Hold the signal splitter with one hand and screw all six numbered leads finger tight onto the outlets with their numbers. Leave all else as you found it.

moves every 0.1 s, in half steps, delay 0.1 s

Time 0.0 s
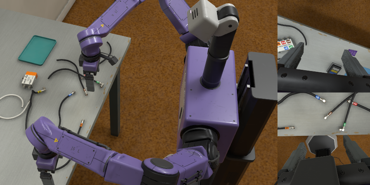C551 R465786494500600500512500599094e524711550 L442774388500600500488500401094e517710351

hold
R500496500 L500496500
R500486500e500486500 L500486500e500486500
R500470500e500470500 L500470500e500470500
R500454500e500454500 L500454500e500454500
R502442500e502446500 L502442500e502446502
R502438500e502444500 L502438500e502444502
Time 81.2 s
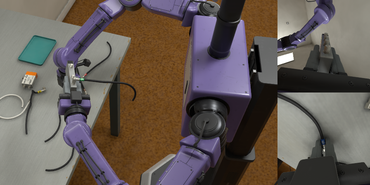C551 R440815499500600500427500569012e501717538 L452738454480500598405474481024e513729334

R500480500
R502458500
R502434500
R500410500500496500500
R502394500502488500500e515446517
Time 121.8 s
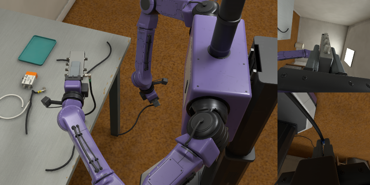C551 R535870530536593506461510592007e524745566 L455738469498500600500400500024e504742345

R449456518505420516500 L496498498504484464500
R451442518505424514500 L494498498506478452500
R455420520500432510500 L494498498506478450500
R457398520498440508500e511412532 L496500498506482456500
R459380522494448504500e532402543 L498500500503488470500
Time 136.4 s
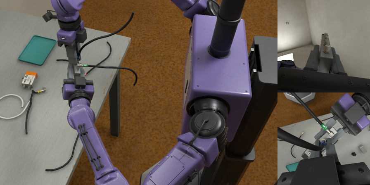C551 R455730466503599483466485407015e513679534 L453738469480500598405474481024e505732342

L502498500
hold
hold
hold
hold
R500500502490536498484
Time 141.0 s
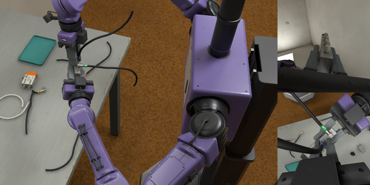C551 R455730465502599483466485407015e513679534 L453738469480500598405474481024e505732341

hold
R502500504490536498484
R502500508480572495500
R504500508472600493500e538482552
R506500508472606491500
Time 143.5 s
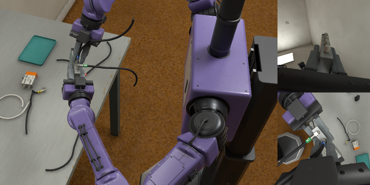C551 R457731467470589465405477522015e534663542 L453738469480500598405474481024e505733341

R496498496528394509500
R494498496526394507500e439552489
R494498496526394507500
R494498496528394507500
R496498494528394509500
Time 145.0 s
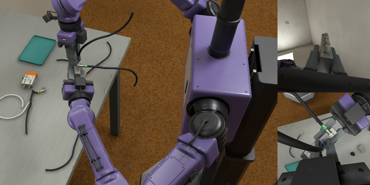C551 R455730465502599483467485407015e513680534 L453738469481500598405474481024e505733341

hold
hold
hold
R504498500492536498484e509496520
R506498502484572495500
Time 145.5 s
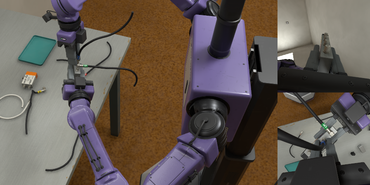C551 R454730465502598483466485407015e513680534 L453738469481500598405474481024e505733341

R508498504476598493500
R508498506472606493500
R510500504472606493500
R508500502472606493500
R508500500472606493500e557458517
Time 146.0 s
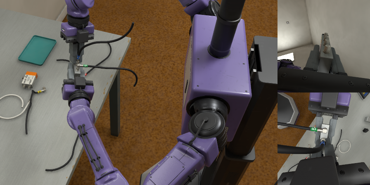C551 R456730466487594468413474458010e520675543 L453738469481499598405474482024e505733341

R508500498472606493500
R510500498472606493500
R510498498472606493500
R510500496472606493500
R508500496472600493500
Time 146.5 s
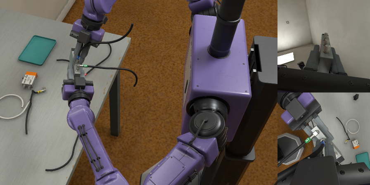C551 R457731466464588468411478540010e534663541 L453738469481499598405474481024e505733341

R504498496480570495500
R502498498490536496500
hold
hold
hold
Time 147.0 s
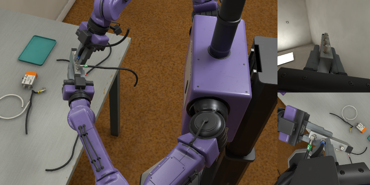C551 R458731466455586475433487573010e543654530 L453738469481499598405474481024e505733341

hold
R500498500510462504510
R498498502518426505505
R494500506524400505500
R490500508526396505500
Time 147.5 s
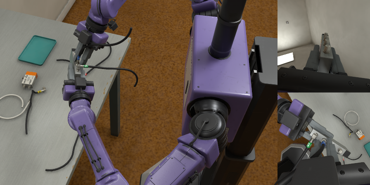C551 R458730465461587470417481552015e540657535 L454738468480499598405474481024e505733341

R490500504528394507500
R494498498528394507500e431566525
R496498496528392507500
R494498496526394507500
R494498498526394507500
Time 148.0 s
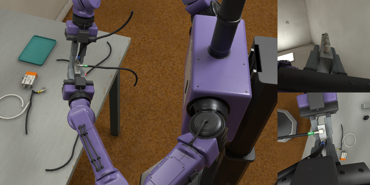C551 R456730466484593467408474471015e524672545 L454738469480500598405474481024e505733341

R494498496528394507500
R498498494528392507500
R498500492526398507500
R500500494518430503500
R500500498510464502500
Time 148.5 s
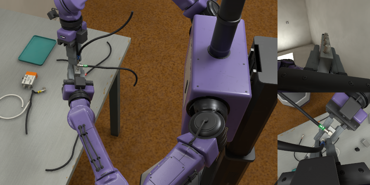C551 R455730465501598481459483411015e514679536 L453738469480500598405474481024e505733341

hold
hold
hold
R502500500490538498484e511498526
R502502502480574497500
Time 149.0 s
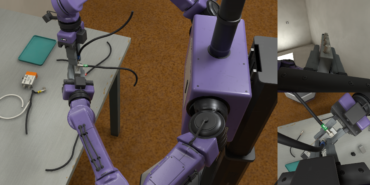C551 R455730465503599484466486407012e512680534 L453738469480500598405474481024e505733341

R504502506472600495500
R506500508470606495500
R508500506470608493500
R508500502472606493500e553464530
R508500500472606491500e555460516
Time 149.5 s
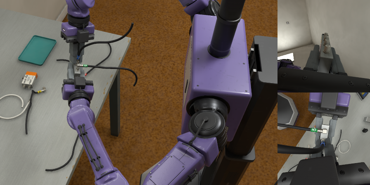C551 R456730466487593467413473459010e520675543 L453738469481500598405474481024e505733341

R508502500472606491500e558452499
R508502500472606491500e561440479
R508500498472606493500e564432457
R508500496472606493500
R506500496474600493500
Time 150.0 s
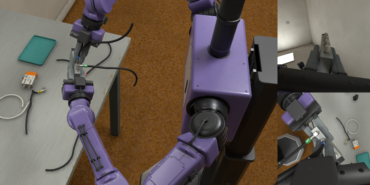C551 R457731466464587467411478541010e534664542 L453738469481500598405474482024e505733341

R504502498480570495500
R502500500490536496500
hold
hold
hold
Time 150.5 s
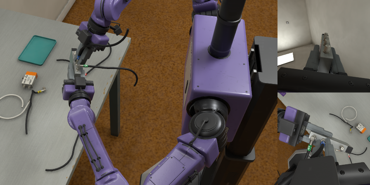C551 R458731466455585474434487574010e543655531 L454738469481500598405474481024e505733341

R502500498
R502500498502494500510
R500500500510464502505
R496500502518430503500
R492498504524404505500
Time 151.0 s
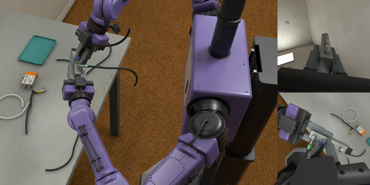C551 R458731465459586471421483559015e539658536 L454738468480499598405474481024e505733341

R492500506526394507500
R492498504528394507500
R494498500528394509500
R494496496528394507500
R494498496528392507500e439552487
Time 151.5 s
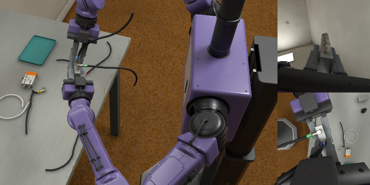C551 R456730466479591465404474489015e527670545 L453738469480500598405474481024e505733341

R494498496528392507500
R494500496528394507500
R496500494528394507500
R498500494526400507500
R500498496518430505500
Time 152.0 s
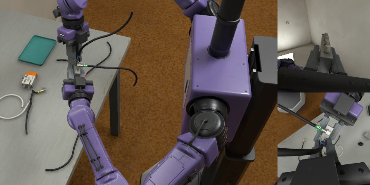C551 R455730465499597477446480418015e515679539 L453738469480500598405474481024e505733341

R500498498510464504500
hold
R502500502500498500500
hold
hold
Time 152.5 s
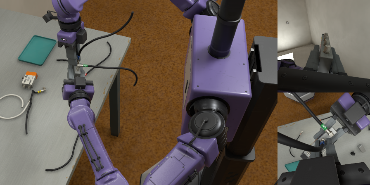C551 R455730465502599483467485407015e512680534 L453738469481500598405474481024e505733341

R502500502490536496485e509498522
R504500504482572495500
R506500506474600493500
R508500508472606493500
R508500506472608491500e550470542
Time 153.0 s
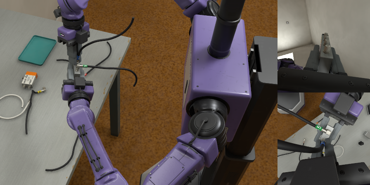C551 R455730466495596473431477431010e516678539 L453738469481500598405474481024e505733341

R508500502472606491500e551466532
R508500500474606491500e555458518
R508500500474606493500
R510500500472606493500
R510500498472606491500
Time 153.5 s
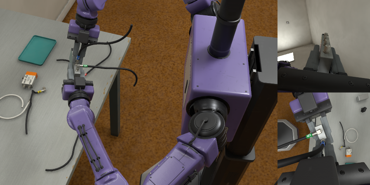C551 R456731466474590465404475508010e527670546 L453738469481499598405474482024e505733341

R510502496472606491500
R508500496474600491500
R504500498482570495500
hold
hold
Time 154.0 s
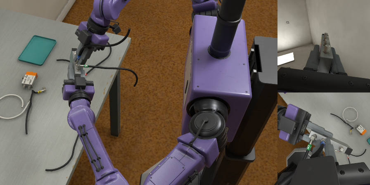C551 R458731466456586474432486572010e542656533 L454738468481499598405474481024e505733341

hold
R500500502500500500500
hold
hold
hold
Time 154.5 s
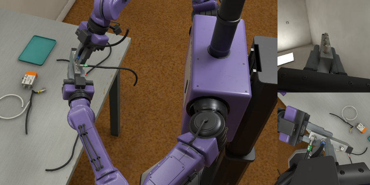C551 R458731466455586474433487573010e542655531 L454738469481500598405474481024e505733341

hold
R500500502510464502510
R498500502518428503505
R494498504524402505500
R492500506526394507500e427576571
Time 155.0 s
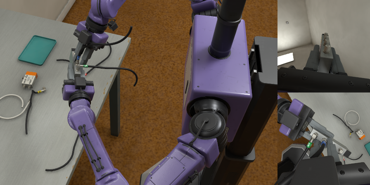C551 R458731466462587469417482553015e539658536 L454738468480500598405474481024e505733341

R492498504528394507500e430574547
R494498500528394507500
R494498496528394507500
R494498496526392507500
R494498496526392507500
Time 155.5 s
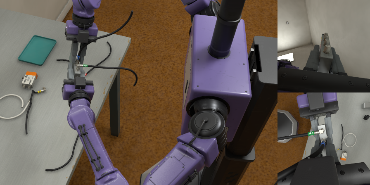C551 R456730466484593467407475472015e524673546 L453738469480500598405474481024e505733341

R494498496526392507500
R496500496528394507500
R498500494526400507500
R500500494518430505500
hold
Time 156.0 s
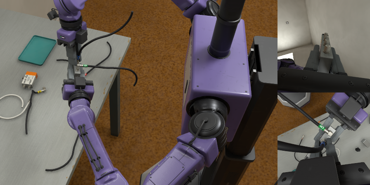C551 R455730465502598481458484411015e513680537 L453738469480500598405474481024e505733341

R500498500502490502500
hold
hold
R502500500500500500500
R502500500500502500484
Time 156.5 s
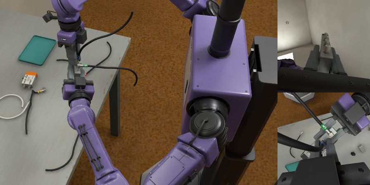C551 R455730465502599483466485407015e512680534 L453738469481500598405474481024e505733341

R502500502494526498500e507500518
R502500504484560497500
R504500506476590495500
R506500508474604493500
R508498506472606493500e548470544
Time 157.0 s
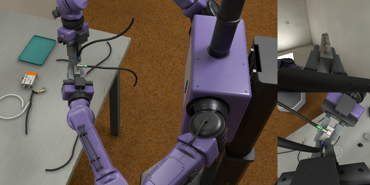C551 R455730466496596474435478427010e515679539 L453738469481500598405474481024e505733341

R508498504474606493500e550468536
R508500502472606493500e553462524
R508500500472606493500
R508500500472606493500
R508500500472606491500
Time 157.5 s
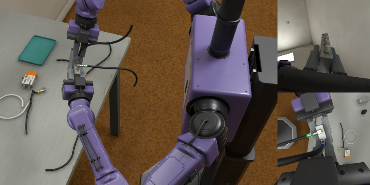C551 R456731466475590465403474503010e526671546 L453738469481500598405474482024e505733341

R508500498472606491500
R508500496472604491500
R506500498478580495500
R504500498488546497500
hold
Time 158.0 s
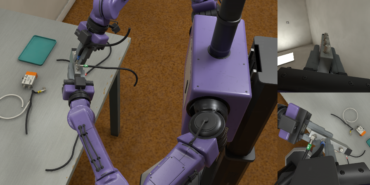C551 R458731466455586473431486571010e541656534 L454738469481500598405474481024e505733341

hold
hold
hold
R502498500502494500510
R500498500510464502505e472526545
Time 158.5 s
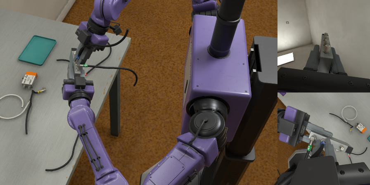C551 R458731466455586474433487573010e542655531 L454738469481500598405474481024e505733341

R498498502518428503500
R494498506524404505500
R492500506526394507500
R492498502528394507500
R494498498528394507500
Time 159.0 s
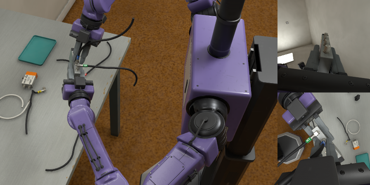C551 R457731467470589466405477522015e532665544 L453738469480500598405474481024e505733341

R496498496528394507500
R494498498528392507500
R494498498526392507500e445544472
R494498496526392507500
R496500494528394507500
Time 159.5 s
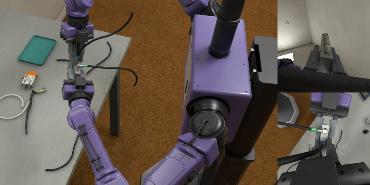C551 R455730466493595471422476442015e519676543 L453738469480500598405474481024e505733341

R498500492526400507500
R500500494518430505500
hold
hold
R500498502500498500500
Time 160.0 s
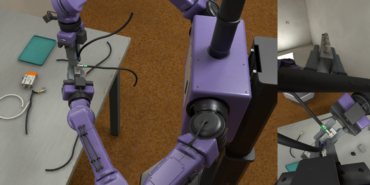C551 R455730465502599483466485407015e512681535 L453738468481500598405474481024e505733341

hold
R500500500
R502500500500506500484
R502500504492536498500e511496524
R504500506482572497500
